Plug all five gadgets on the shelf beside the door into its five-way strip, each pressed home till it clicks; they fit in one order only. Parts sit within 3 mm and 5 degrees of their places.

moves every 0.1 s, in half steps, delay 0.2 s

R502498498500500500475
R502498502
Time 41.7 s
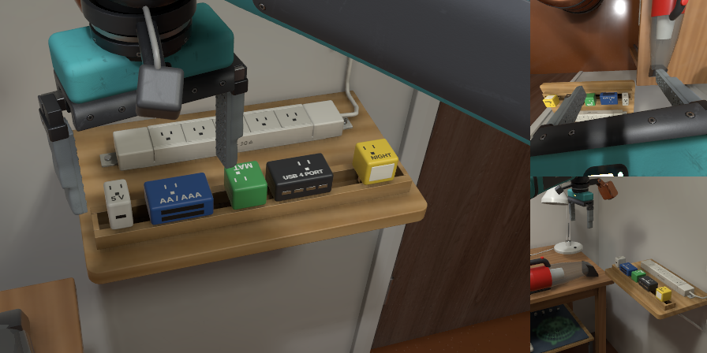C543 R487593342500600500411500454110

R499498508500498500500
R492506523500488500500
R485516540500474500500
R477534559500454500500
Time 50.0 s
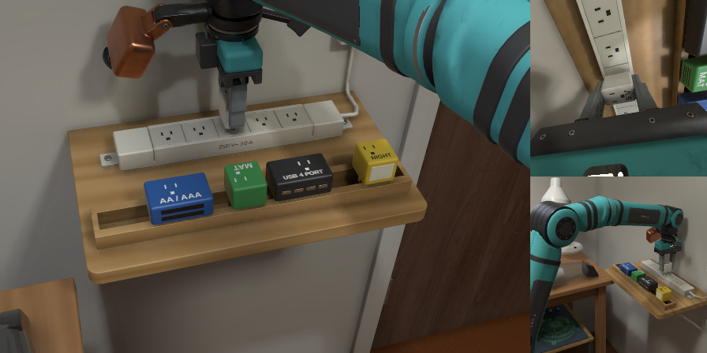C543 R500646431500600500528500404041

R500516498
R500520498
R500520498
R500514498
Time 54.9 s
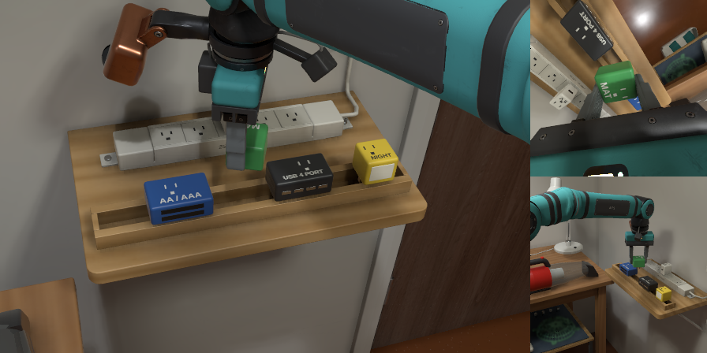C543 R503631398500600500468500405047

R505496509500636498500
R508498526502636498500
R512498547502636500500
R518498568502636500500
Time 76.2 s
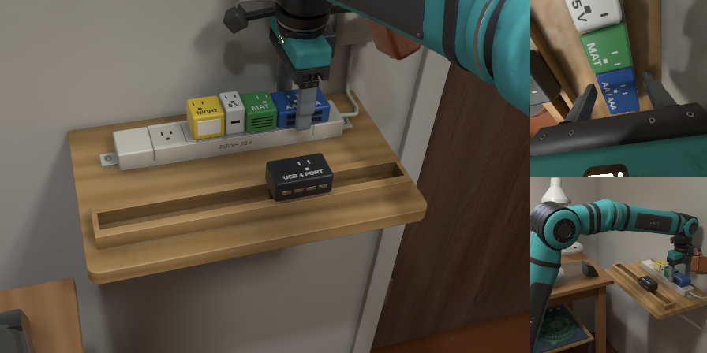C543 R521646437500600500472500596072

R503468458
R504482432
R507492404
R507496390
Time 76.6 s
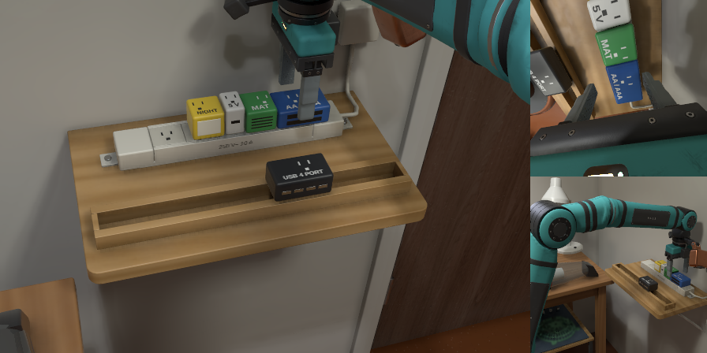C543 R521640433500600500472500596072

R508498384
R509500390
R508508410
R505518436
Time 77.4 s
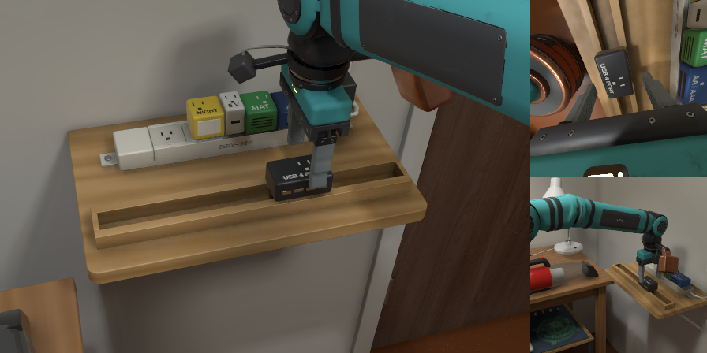C543 R524646405500600500472500596072

R501514496
R500504498
R500500498
hold
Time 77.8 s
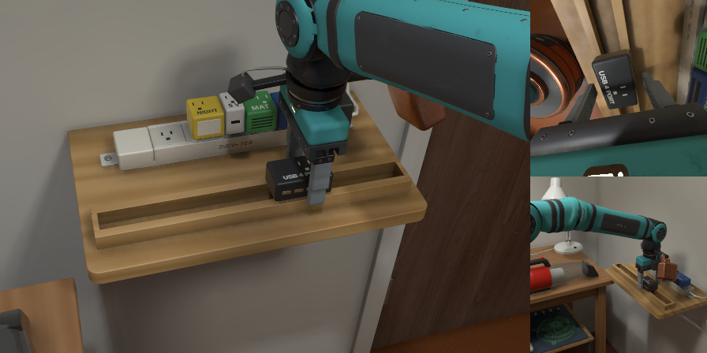C543 R524650404500600500472500596072

hold
R500498498500500500460
R500496498500500500460
R500496498500500500460
R500496498500500500460
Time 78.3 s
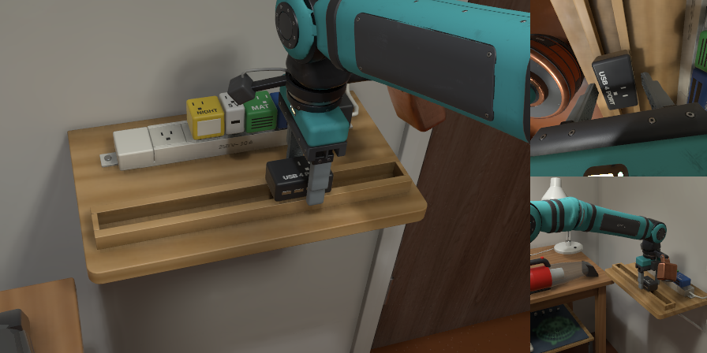C543 R524650404500600500472500596057

R502498498500500500490
R502488500500500500490
R500470500500500500490
R496440501
R489408502
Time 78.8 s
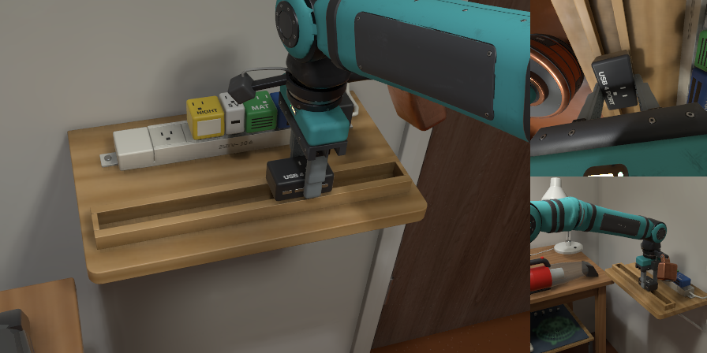C543 R524649404500600500472500596045

R467394512
R439394526
R412422537
R394456546
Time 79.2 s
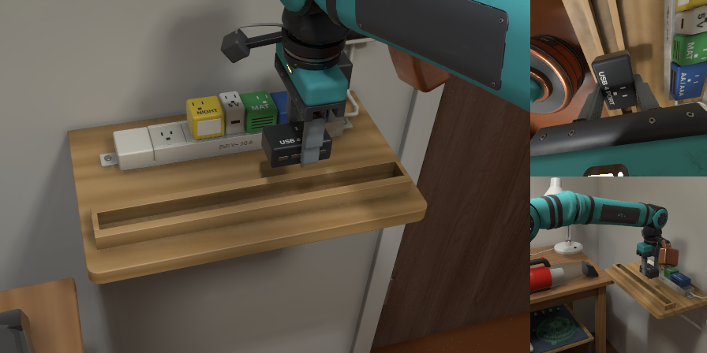C543 R520634406500600500472500596045

R386484549
R381496550
R381498550
R385498551
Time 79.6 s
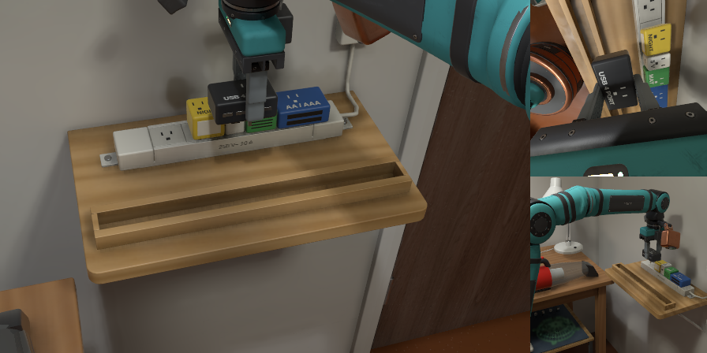C543 R500627415501600500472501596045

R397512545
R416532536
R445554523
R472568511
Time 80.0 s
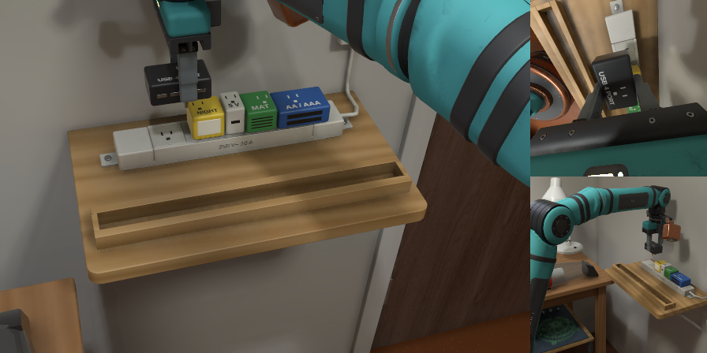C543 R483628422501600500472501596045

R489564504502500502500
R498548500
R502526498
R502510498
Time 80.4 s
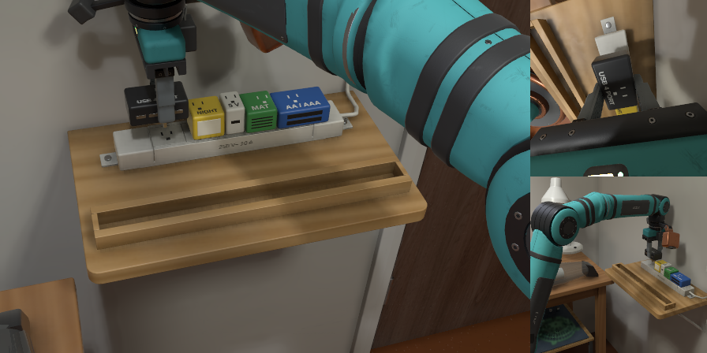C543 R477639425500600500472500596045

hold
hold
hold
hold
R504496501
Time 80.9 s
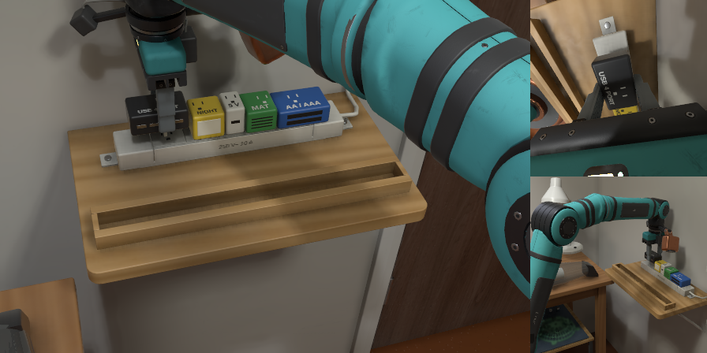C543 R477642425500600500472500596045

R506498501
R508502501
R506508499
R504510499
R502510498
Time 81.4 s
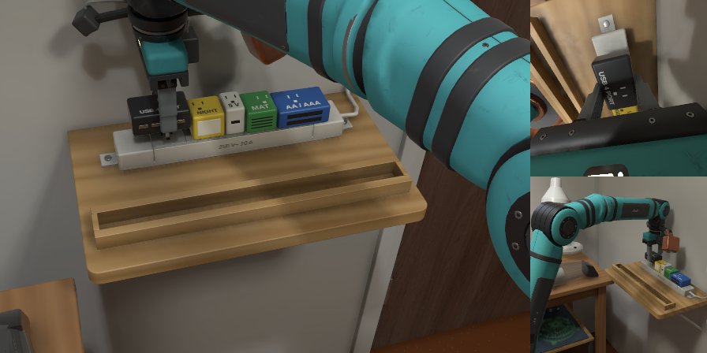C543 R478643425500600500472500596045

R502510500
R500510500
R502512498
R502514498
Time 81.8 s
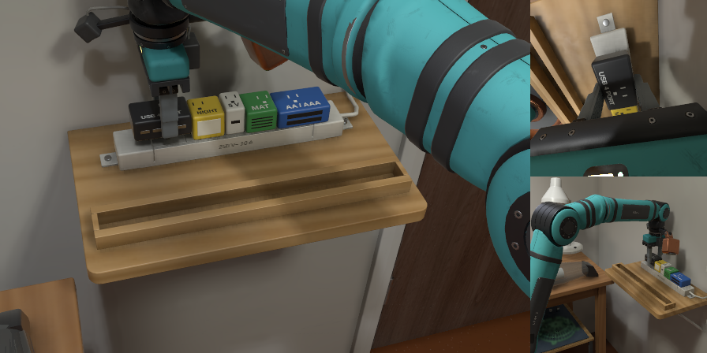C543 R478645425500600500472500596045

R502516498
R502516498
R502516498
R502520500
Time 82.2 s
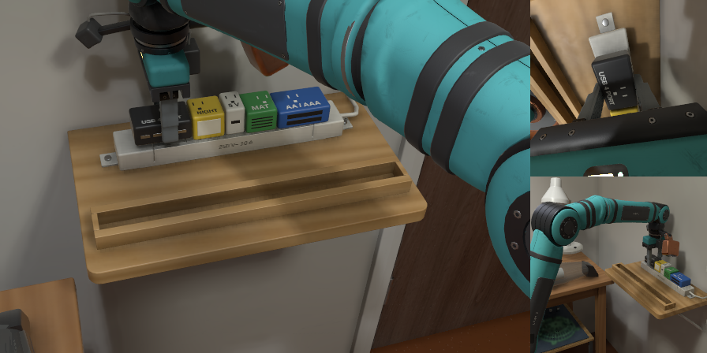C543 R478647425500600500472500596045

R502516500
R502508500
R502500498
R502494498
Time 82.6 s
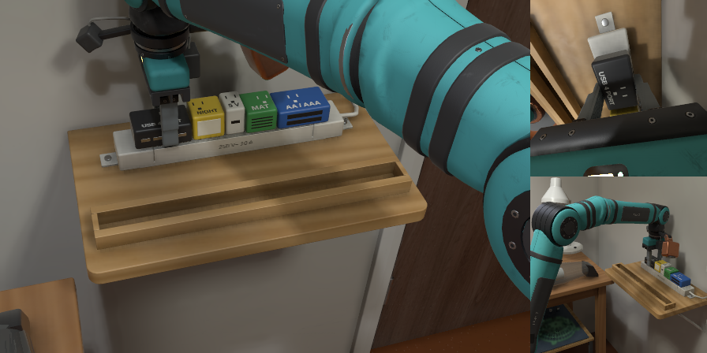C543 R478648425500600500472500596045

R502492498
hold
hold
R502492498500500500527
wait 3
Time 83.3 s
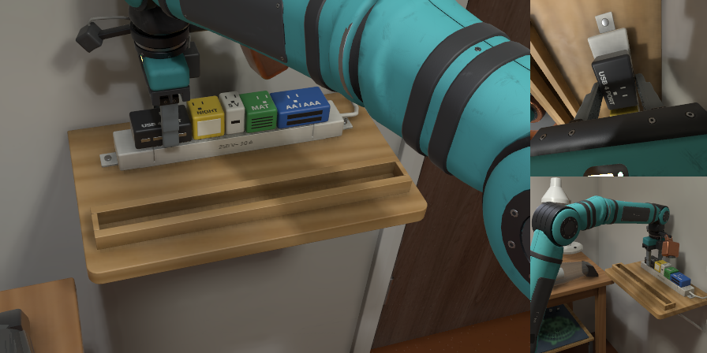C543 R478648425500600500472500596062

R500496500
R500486500
R502468498
R502438498
R503412494
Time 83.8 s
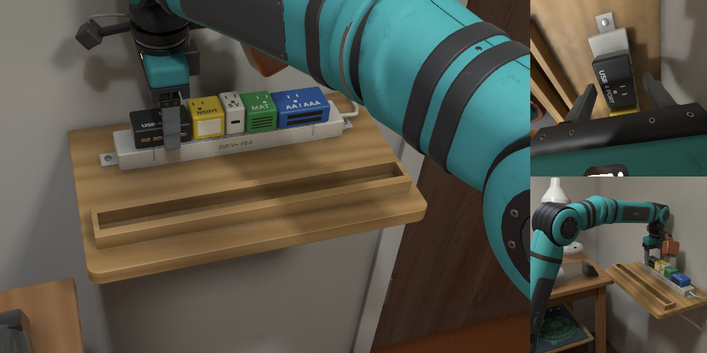C543 R478646425500600500472500596072

R505392483
R511390463
R520404434
R528426412
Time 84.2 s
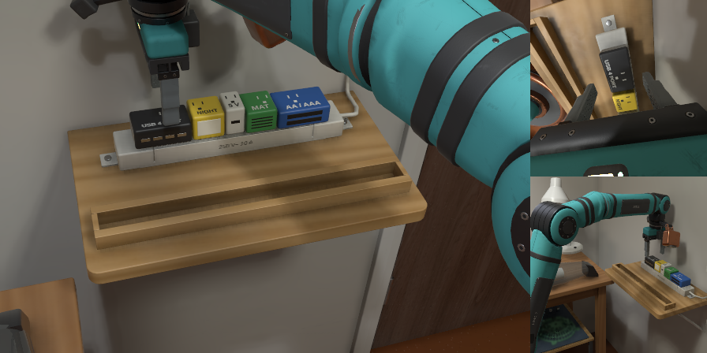C543 R478634424500600500472500596072

R530456400
R529478404
R523494427
R514498454
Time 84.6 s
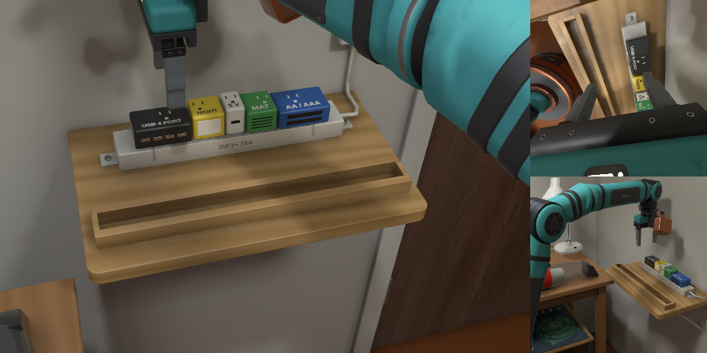C543 R482620411500600500472500596072

R508498477
hold
hold
hold
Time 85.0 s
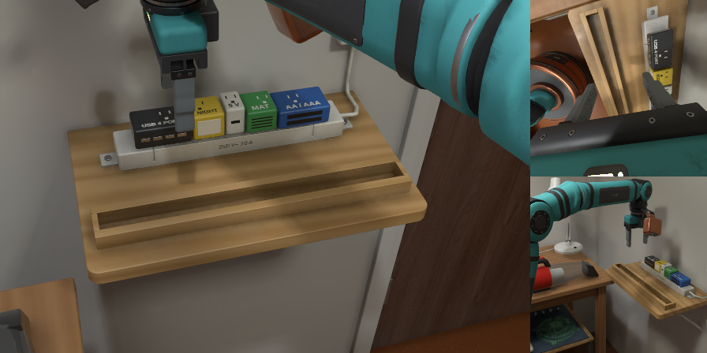C543 R485620401500600500472500596072

hold
hold
hold
hold
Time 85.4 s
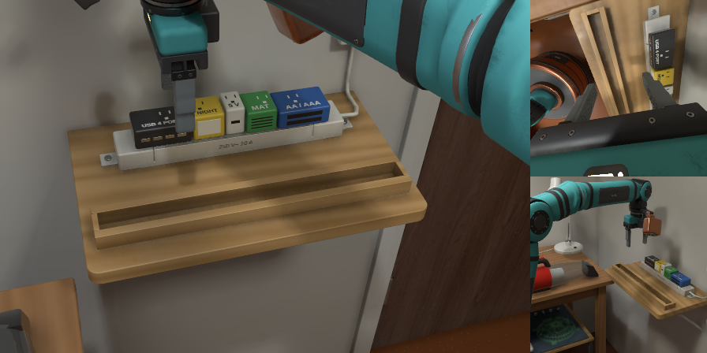C543 R485620401500600500472500596072

hold
hold
hold
hold
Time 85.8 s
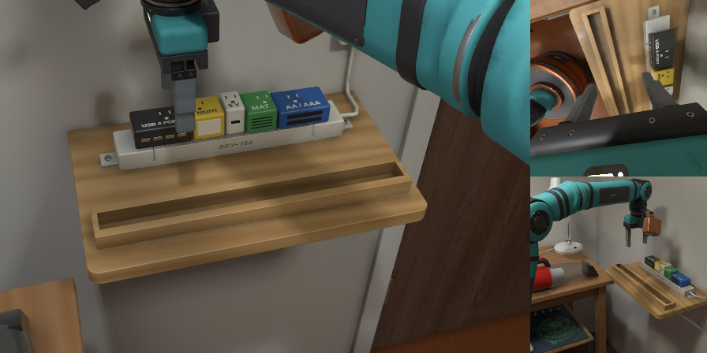C543 R485620401500600500472500596072

done
